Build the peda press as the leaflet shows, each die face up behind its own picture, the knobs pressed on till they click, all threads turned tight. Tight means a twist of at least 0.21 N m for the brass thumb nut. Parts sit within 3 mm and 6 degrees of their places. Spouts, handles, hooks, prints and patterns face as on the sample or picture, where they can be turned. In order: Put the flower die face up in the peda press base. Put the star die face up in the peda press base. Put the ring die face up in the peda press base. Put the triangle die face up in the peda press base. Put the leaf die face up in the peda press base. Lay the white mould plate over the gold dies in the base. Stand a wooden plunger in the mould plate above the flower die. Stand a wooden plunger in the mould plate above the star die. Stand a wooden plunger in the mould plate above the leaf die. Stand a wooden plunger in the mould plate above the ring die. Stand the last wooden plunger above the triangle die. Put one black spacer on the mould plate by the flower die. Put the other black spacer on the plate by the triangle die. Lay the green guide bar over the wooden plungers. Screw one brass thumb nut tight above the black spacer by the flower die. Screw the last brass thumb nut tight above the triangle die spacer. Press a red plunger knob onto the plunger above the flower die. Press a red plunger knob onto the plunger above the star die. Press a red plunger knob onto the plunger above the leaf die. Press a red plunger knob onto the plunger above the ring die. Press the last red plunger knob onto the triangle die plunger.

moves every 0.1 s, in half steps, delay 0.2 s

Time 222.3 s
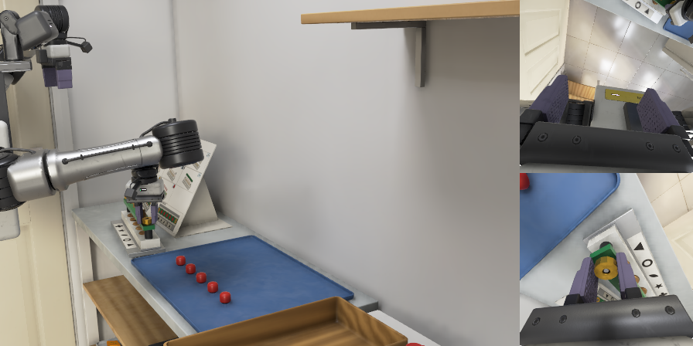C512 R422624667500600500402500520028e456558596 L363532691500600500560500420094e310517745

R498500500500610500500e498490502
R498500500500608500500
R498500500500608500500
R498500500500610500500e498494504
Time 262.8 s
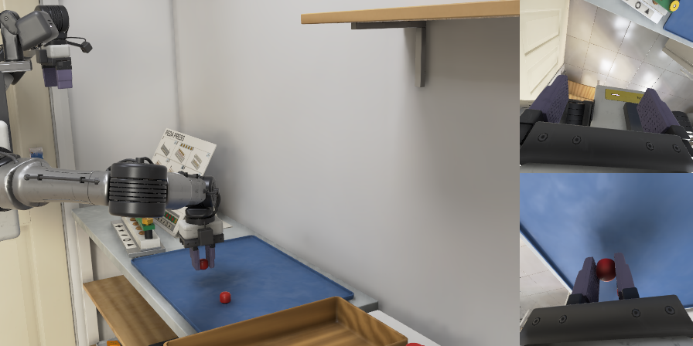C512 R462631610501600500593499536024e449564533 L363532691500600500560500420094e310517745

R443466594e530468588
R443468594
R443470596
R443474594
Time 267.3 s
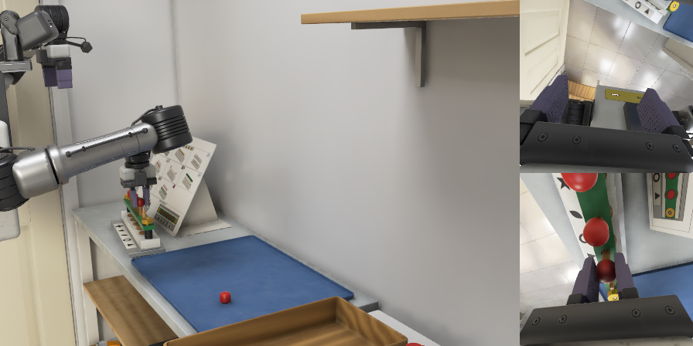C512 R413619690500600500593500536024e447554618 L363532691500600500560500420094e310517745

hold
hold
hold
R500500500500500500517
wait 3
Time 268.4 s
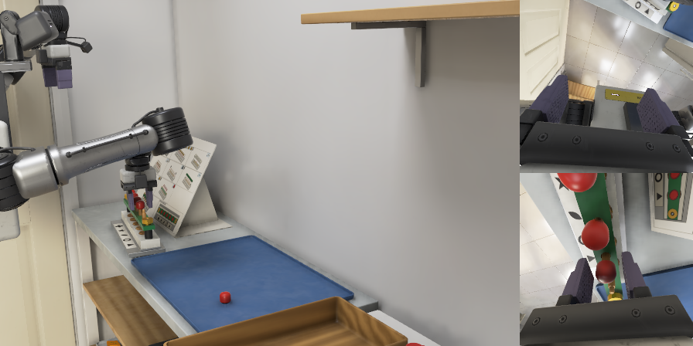C512 R413620690500600501593500536041e447554618 L363532691500600500560500420094e310517745

R503474492
R514460477
R527452456
R543458431e524470424
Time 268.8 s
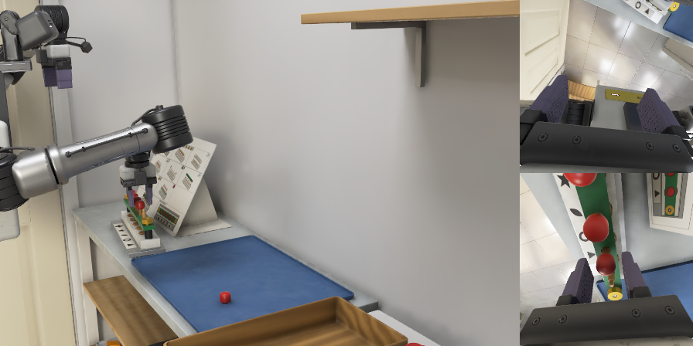C512 R414615688500600501593500536041e448551615 L363532691500600500560500420094e310517745

R552472414e527478406
R555488406e528492396
R555498404e524504393
R555506406e518508395
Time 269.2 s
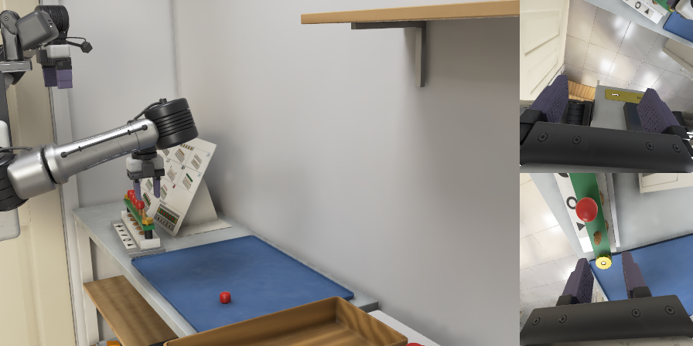C512 R425609671500600501593500536041e454547596 L363532691500600500560500420094e310517745

R557512406
R557514406
R557518406
R555520406
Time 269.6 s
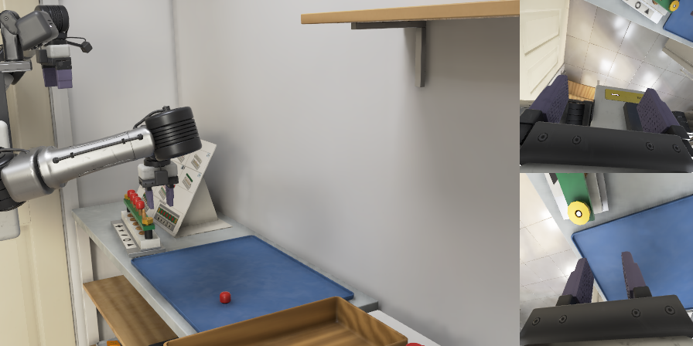C512 R437611651500600501593500536041e457550573 L363532691500600500560500420094e310517745

R555524406498500500500e487522399
R555524408e481520402
R555526408e475524402
R555528408e473532410
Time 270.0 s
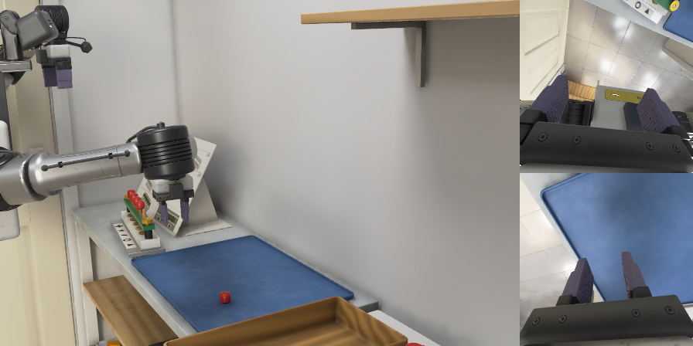C512 R449615631500600500593500536041e454556550 L363532691500600500560500420094e310517745

R555528408e468530413
R555530410e466530421
R555534410e463530427
R553534410e463526435
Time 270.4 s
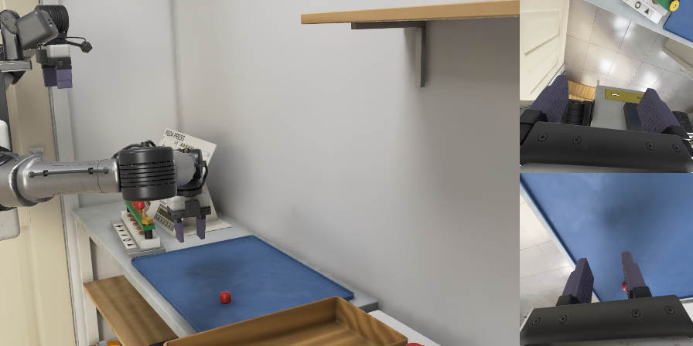C512 R460622611500600500593500536041e448562531 L363532691500600500560500420094e310517745

R553536412
R552538414
R548538419
R541536431
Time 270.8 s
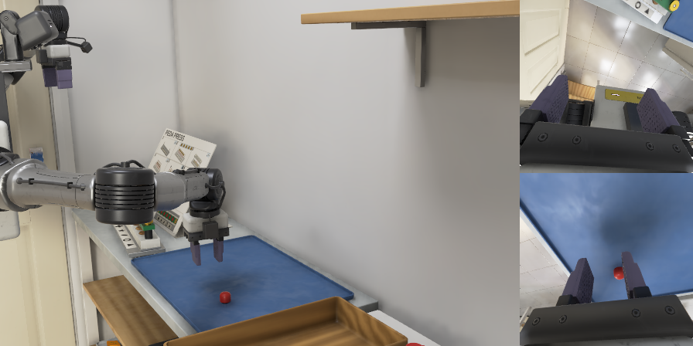C512 R471629592500600500593500536041e440568519 L363532691500600500560500420094e310517745

R532532446
R520526467
R509518483
hold
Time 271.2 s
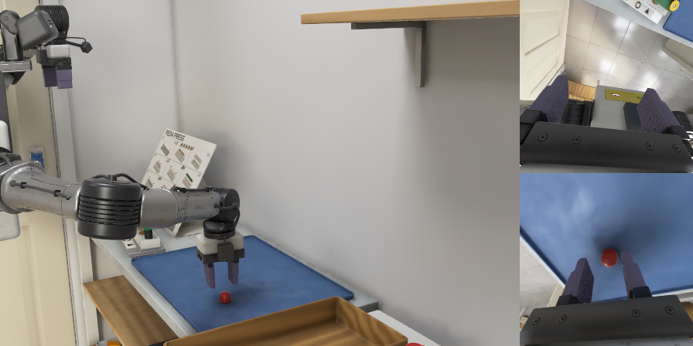C512 R478636581500600500593500536041e436571514 L363532691500600500560500420094e310517745

R502502500
hold
hold
R500516500
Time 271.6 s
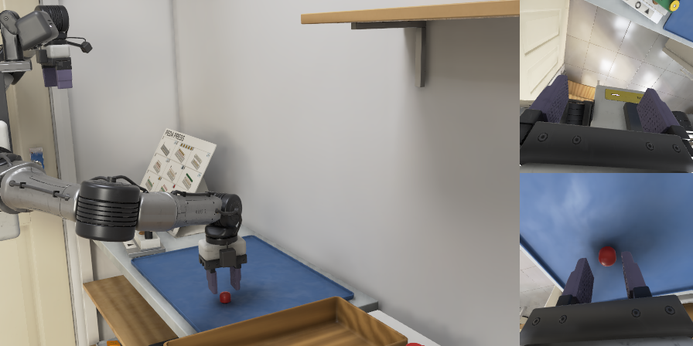C512 R479637580500600500593500536041e436571513 L363532691500600500560500420094e310517745

R500530500
R500534500
R500526500
R500514498
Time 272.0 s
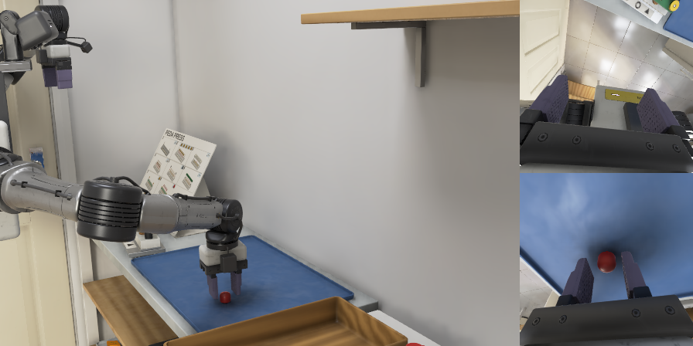C512 R479642580500600500593500536041e436572514 L363532691500600500560500420094e310517745

hold
R500502500
hold
R500500500500500500460
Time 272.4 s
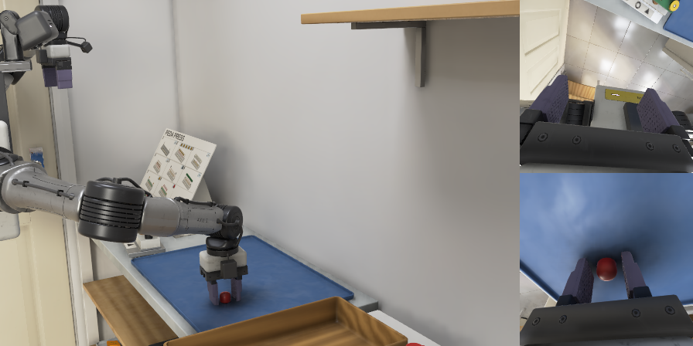C512 R479644580500600500593500536041e437572515 L363532691500600500560500420094e310517745

hold
hold
hold
hold
hold
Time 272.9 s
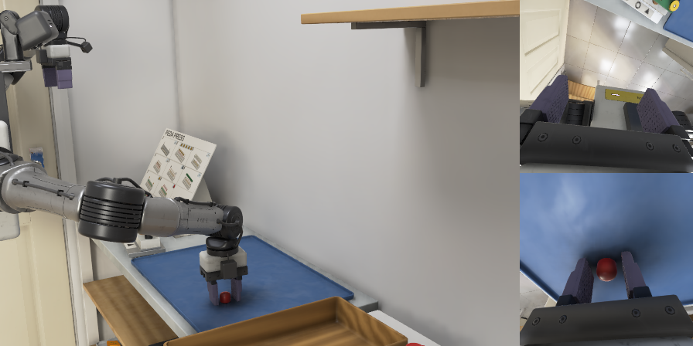C512 R479644580500600500593500536033e437572515 L363532691500600500560500420094e310517745

hold
hold
R500498500
R500488502
R495476508
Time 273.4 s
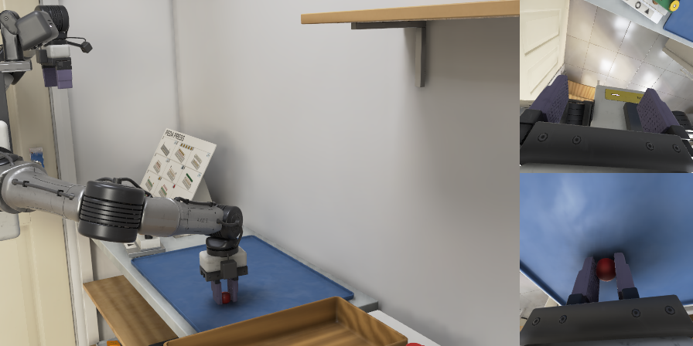C512 R479644580500600500593500536024e437572515 L363532691500600500560500420094e310517745

R484464527
R470454548
R459450567e520480528
R452454579e529476540
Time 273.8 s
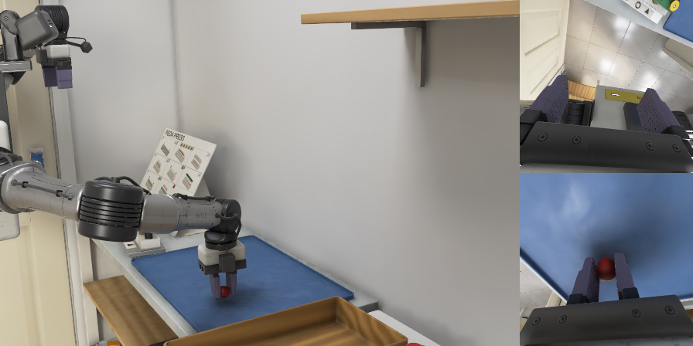C512 R477638583500600500593500536024e437571516 L363532691500600500560500420094e310517745

R448458586e535474549
R445464588e536476555
R445466590e537472563
R445470588
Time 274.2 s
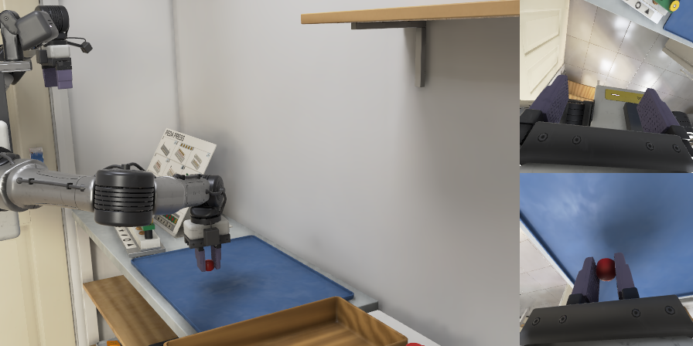C512 R466629600501600500593499536024e444565525 L363532691500600500560500420094e310517745

R445470590
R443472590
R443474590
R443474590e525468594
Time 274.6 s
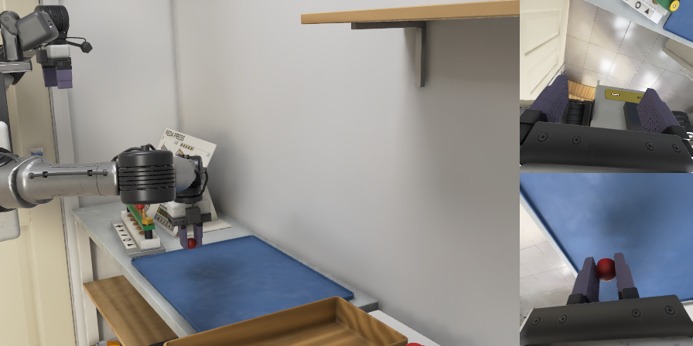C512 R455622619500600500593500536024e452560541 L363532691500600500560500420094e310517745

R445476590e521468598
R445478590e514470603
R443480590
R443480592
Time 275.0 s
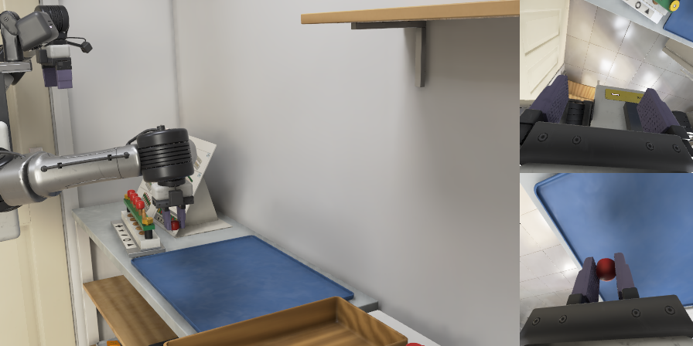C512 R443617639500600500593500536024e457553563 L363532691500600500560500420094e310517745

R443482592
R443482592
R445486588e484484603
R448490584e479484599
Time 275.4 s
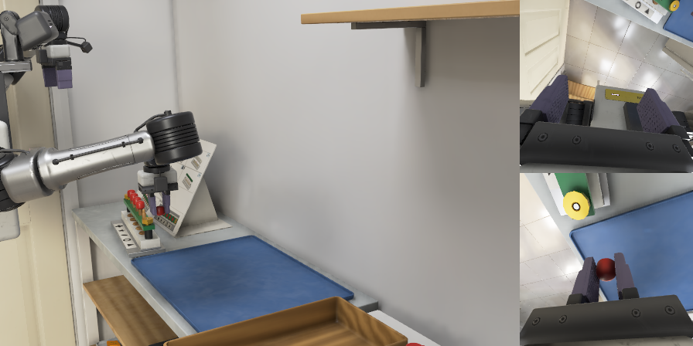C512 R430613658500600500593500536024e456550585 L363532691500600500560500420094e310517745

R457496573
R464500557
R477504536
R489508519
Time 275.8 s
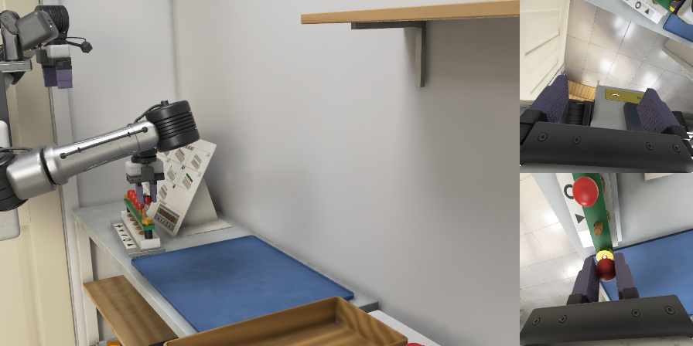C512 R420611675500600500593500536024e452548603 L363532691500600500560500420094e310517745

R495508508
hold
hold
hold
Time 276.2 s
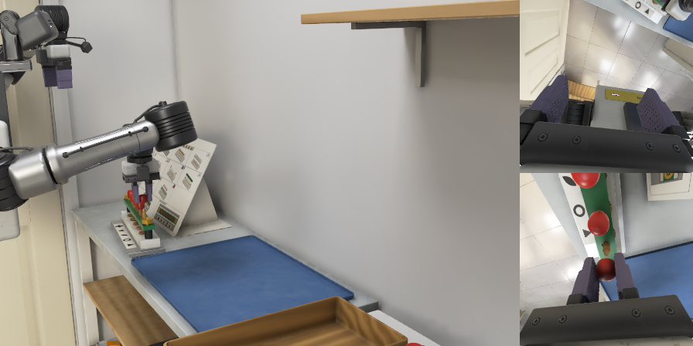C512 R417612679500600500593500536024e451549606 L363532691500600500560500420094e310517745

R502508498
R502518498
R500522498
R500520500
R500516500
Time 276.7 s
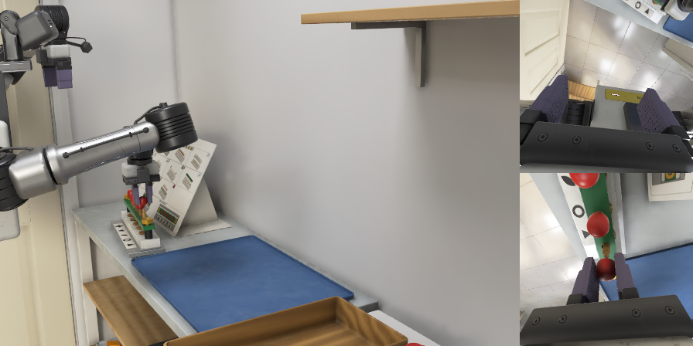C512 R418615679500600500593500536024e452551606 L363532691500600500560500420094e310517745

R500514500
R500516500
R500518500
R500518500
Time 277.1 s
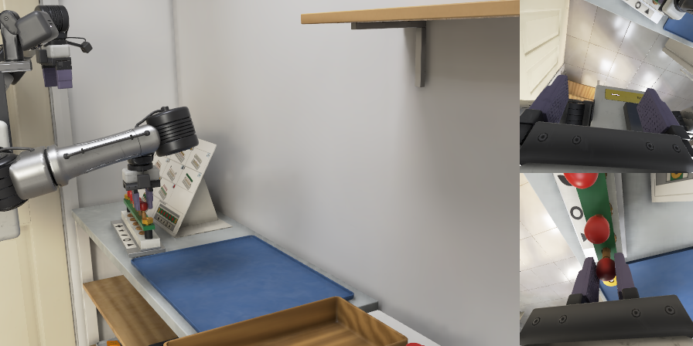C512 R418618679500600500593500536024e452553607 L363532691500600500560500420094e310517745

R500522500e500506504
R500526498
R498528498
R498528496
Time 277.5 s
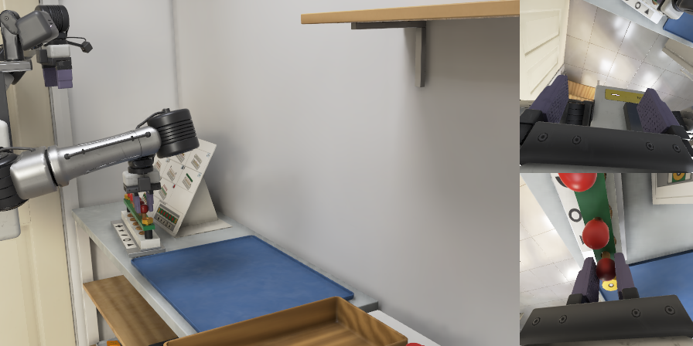C512 R418620679500600501593500536024e452553607 L363532691500600500560500420094e310517745

R498526496
R498514496
R498502496
R498492496
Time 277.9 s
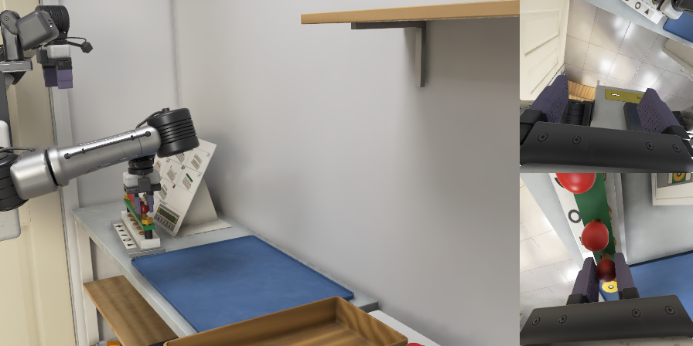C512 R418620679500600501593500536024e452553607 L363532691500600500560500420094e310518745

R500482496
R500484498
R500492500
hold
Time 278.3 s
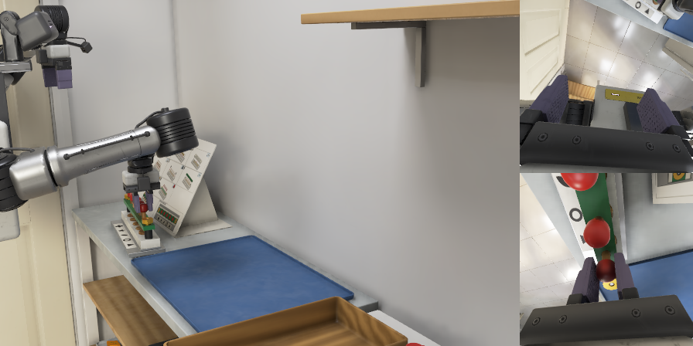C512 R418618679500600501593500536024e452552607 L363532691500600500560500420094e310517745

hold
hold
R500510498
R500518498
R500516498
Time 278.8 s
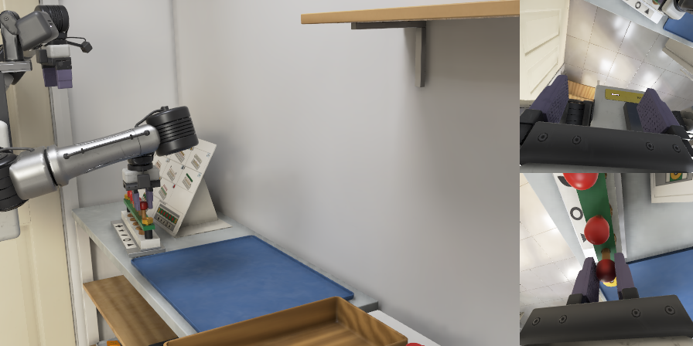C512 R418617679500600500593500536024e452553607 L363532691500600500560500420094e310517745

hold
hold
hold
hold
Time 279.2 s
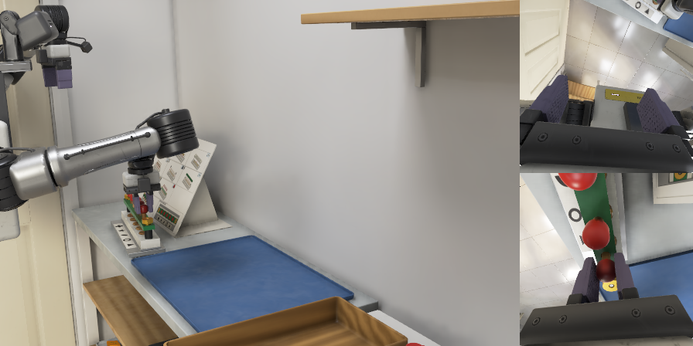C512 R418620679500600501593500536024e452554607 L363532691500600500560500420094e310517745

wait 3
R498502498498500500517
hold
hold
R500500500
hold
hold
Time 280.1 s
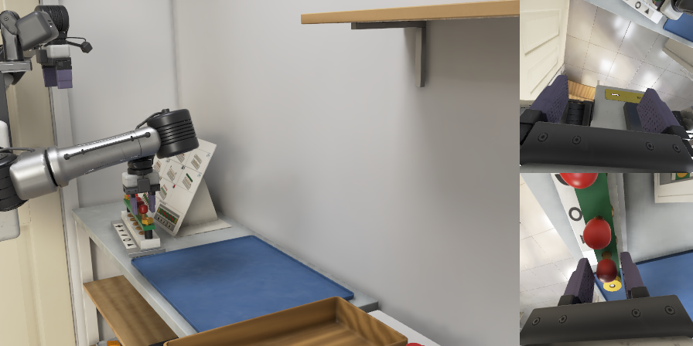C512 R418620678500600500593500536041e452554607 L363532691500600500560500420094e310517745

R500494500
R500484500
R507468492
R518452479e504470466
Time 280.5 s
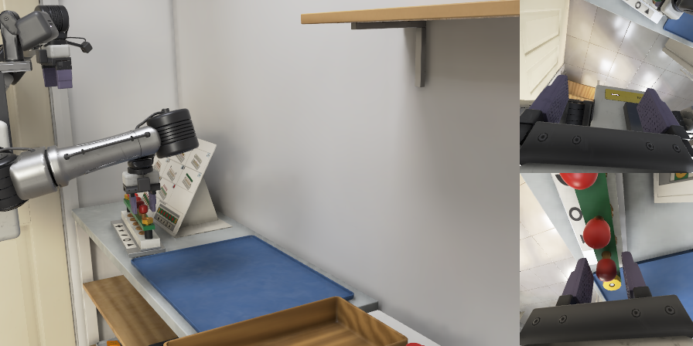C512 R418619679500600500593500536041e452553607 L363532691500600500560500420094e310517745

R535444460e508466446
R552446444e514472423
R559454432e515482411
R561464430e513490409
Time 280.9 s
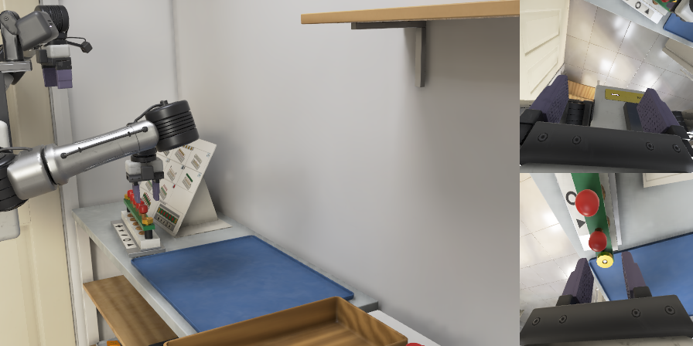C512 R424608671500600500593500536041e454547596 L363532691500600500560500420094e310517745

R555476436e508496420
R548486447500500500500
R535496462
R522502476
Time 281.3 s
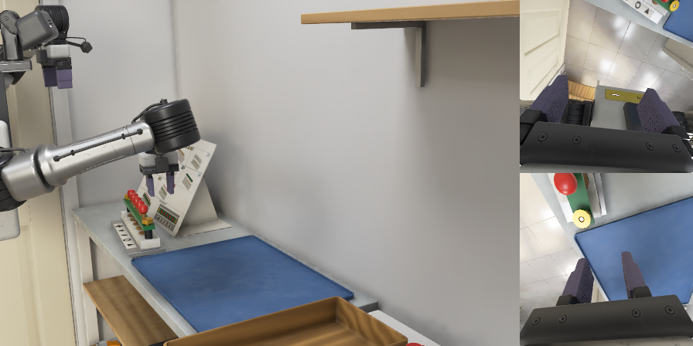C512 R436602658500600500593500536041e456546579 L363532691500600500560500420094e310517745

R511506489
R504504496
hold
hold
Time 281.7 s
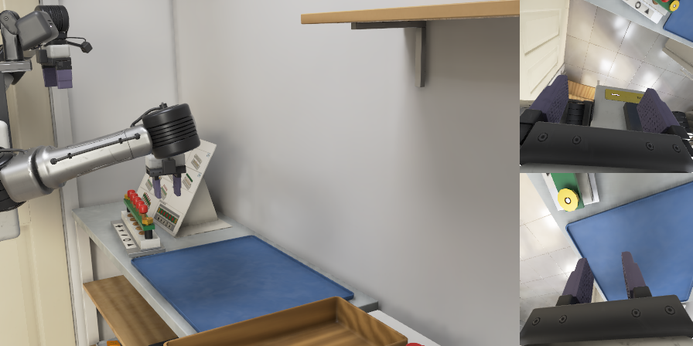C512 R439603654500600500593500536041e456547575 L363532691500600500560500420094e310517745

hold
hold
R498500502
hold
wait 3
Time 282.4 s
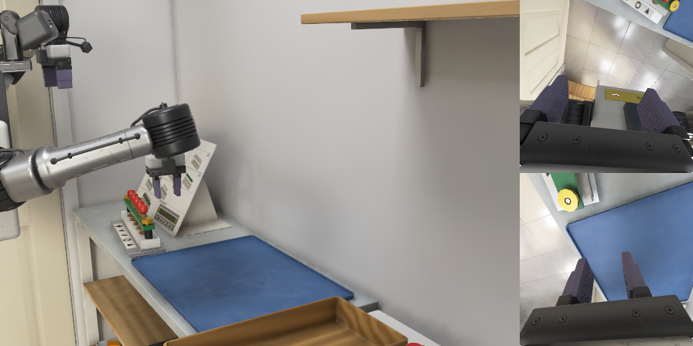C512 R439603654500600500593500536041e456547575 L363532691500600500560500420094e310517745

hold
hold
hold
hold
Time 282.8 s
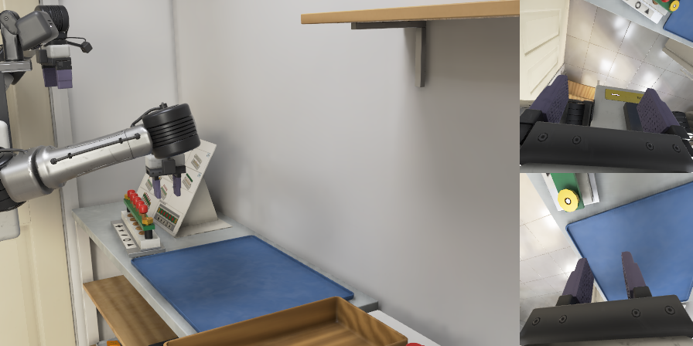C512 R439603654500600500593500536041e456547575 L363532691500600500560500420094e310517745

hold
hold
hold
hold
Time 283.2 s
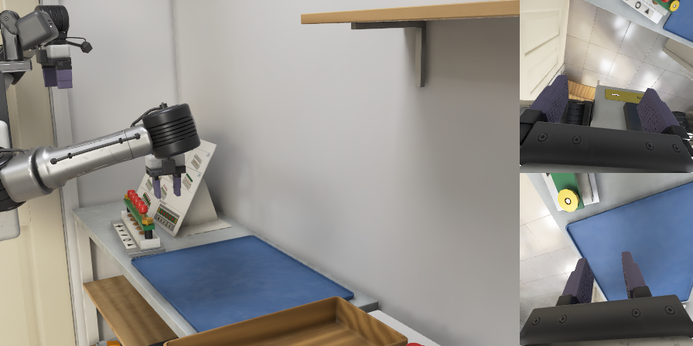C512 R439603654500600500593500536041e456547575 L363532691500600500560500420094e310517745

done
